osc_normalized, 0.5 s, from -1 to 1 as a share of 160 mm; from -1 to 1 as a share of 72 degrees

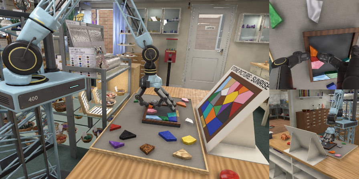R 501 358 34, 7 2 -100, 98 18 7, 21, tips 0 -23 158, 30 120 161, 0 21 160, -30 120 161. Camera 797 -408 383, -44 85 -30, 88 47 4

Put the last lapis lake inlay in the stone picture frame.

[0.010, -0.011, 0.046, -0.003, -0.001, 0.007, 0.63, 0.000, -0.030, -0.001, 0.000, 0.014, -0.007, 0.000, 0.027, 0.001, 0.000, 0.009, -0.006]
